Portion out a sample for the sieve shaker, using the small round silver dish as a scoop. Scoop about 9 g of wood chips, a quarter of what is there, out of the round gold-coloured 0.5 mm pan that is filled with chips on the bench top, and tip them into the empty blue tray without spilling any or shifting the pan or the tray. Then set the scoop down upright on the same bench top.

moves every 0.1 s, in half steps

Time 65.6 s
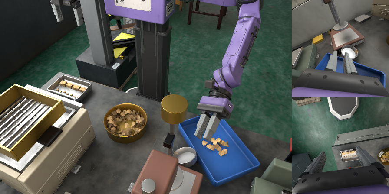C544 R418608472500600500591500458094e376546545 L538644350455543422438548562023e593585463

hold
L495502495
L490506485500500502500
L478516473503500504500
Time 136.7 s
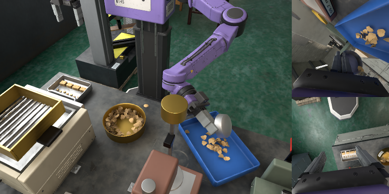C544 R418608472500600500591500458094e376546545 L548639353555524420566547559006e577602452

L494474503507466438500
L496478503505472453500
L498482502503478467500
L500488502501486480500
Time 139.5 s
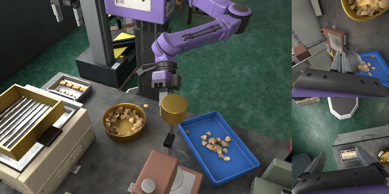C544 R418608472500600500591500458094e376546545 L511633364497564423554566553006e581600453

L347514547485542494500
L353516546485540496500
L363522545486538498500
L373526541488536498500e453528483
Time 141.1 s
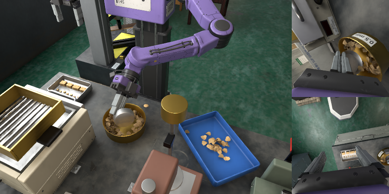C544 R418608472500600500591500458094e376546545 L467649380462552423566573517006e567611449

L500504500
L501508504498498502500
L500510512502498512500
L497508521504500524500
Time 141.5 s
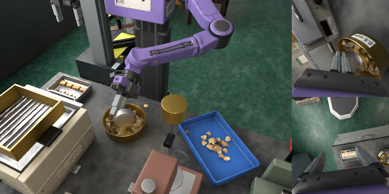C544 R418608472500600500591500458094e376546545 L467650380462551423565574517006e567612449

L500500526504502542500
L502494530500504557500e550536539
L508486527494504570500e558550552
L511484523489504574500e554560561
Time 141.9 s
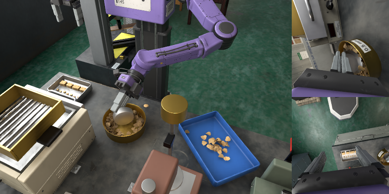C544 R418608472500600500591500458094e376546545 L467650384450541424545588518006e574616454

L511486517490504558500e538548549
L504494514497502533500
L495502509505500493500
L487508508513500466500
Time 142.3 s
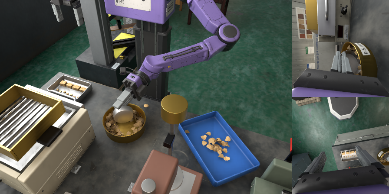C544 R418608472500600500591500458094e376546545 L469648386441526424523596515006e578622459

L487508508514500461500
L491506509513502478500
L502500512504500512500
L510492511496500539500
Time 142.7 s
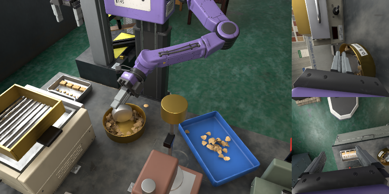C544 R417608472500600500591500458094e376546545 L467649387445538426536591520006e576617456

L510492511494500539500
L505496509497500523500
L495502507506500489500
L487510506513502464500e477468469
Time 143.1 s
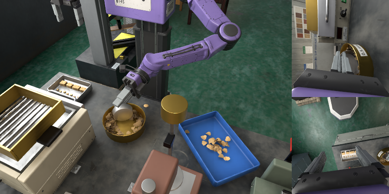C544 R418608472500600500591500458094e376546545 L468648389441529425523596519006e579620459

L487510506515502463500e477468469
L493506507511502480500e490484485
L503498508502500516500e512512512
L511490506496498543500e525534535
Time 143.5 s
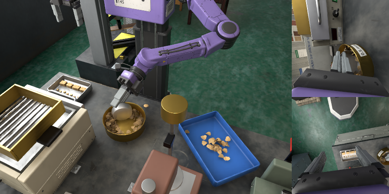C544 R417608472500600500591500458094e376546545 L467649389445541427535591524006e576617456

L514488500504496552500
L513490494517496544500
L508496485536498523500
L503502477551502505500
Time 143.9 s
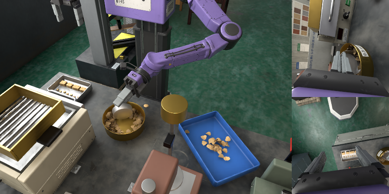C544 R418608472500600500591500458094e376546545 L469648389438531428513594530006e580619459

L498506474563508491500
L498508474569512486500e475426455
L499510478570516483500e465434457
L499512480573520485500e454452460
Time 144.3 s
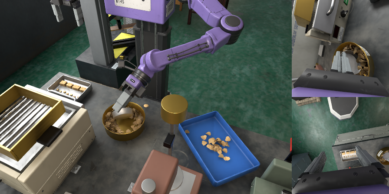C544 R417608472500600500591500458094e376546545 L469650384438557445520578559006e576609453

L497512482573520489500
L497510482572518493500
L497506478572512497500
L500502474571506502500
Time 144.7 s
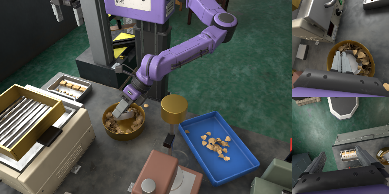C544 R418608472500600500591500458094e376546545 L469652381439575477530550581005e567604447

L504496469568494510500
L509492464563484517500
L517488463558472524500
L523484462555466528500
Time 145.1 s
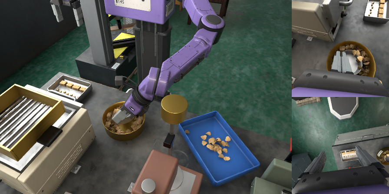C544 R417608472500600500591500458094e376546545 L470651376434575501523519595005e555604444

L526482468549460531500
L522482474543458530500
L518486483534464525500
L513488490525472521500
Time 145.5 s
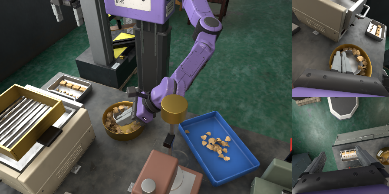C544 R418608472500600500591500458094e376546545 L473648371423564503501497600005e554606444

L508492497
hold
hold
hold
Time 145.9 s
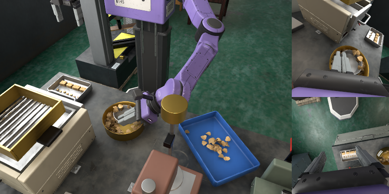C544 R418608472500600500591500458094e376546545 L474647371419559501494490599005e556608445

hold
hold
hold
hold
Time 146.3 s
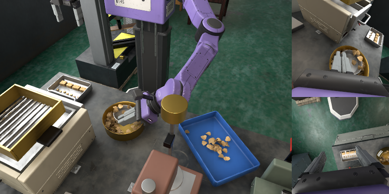C544 R418608472500600500591500458094e376546545 L474647371419559501494490599005e556608445

hold
hold
hold
hold
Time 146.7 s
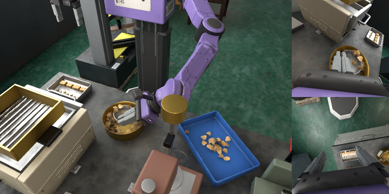C544 R418608472500600500591500458094e376546545 L474647371419559501494490599005e556608445

hold
hold
hold
hold
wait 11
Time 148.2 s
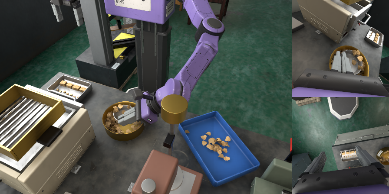C544 R418608472500600500591500458094e376546545 L474647371419559501494490599005e556608445

hold
hold
hold
hold
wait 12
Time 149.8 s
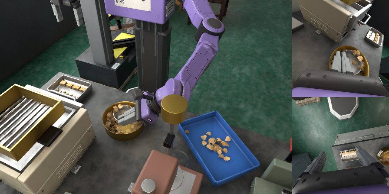C544 R418608472500600500591500458094e376546545 L474647371419559501494490599005e556608445

hold
hold
hold
hold
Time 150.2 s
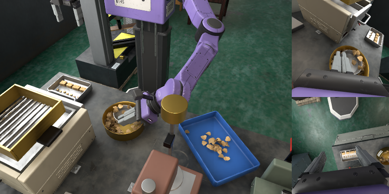C544 R418608472500600500591500458094e376546545 L474647371419559501494490599005e556608445

hold
hold
hold
hold
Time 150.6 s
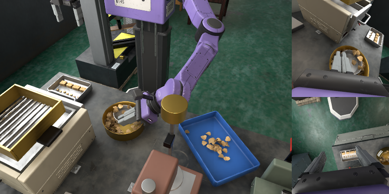C544 R418608472500600500591500458094e376546545 L474647371419559501494490599005e556608445

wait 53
L508498499500496500500
L518498497500492500500
L540496496500488500500
L560494493500484502500
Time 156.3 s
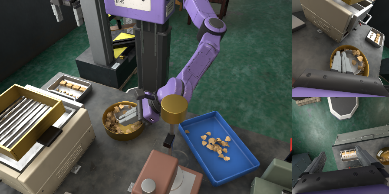C544 R417608472500600500591500458094e376546545 L476647370420559499491490599005e559608445

L583490490500478500500
L601490485498476500500
L616490481497474496500
L628492475495476495500
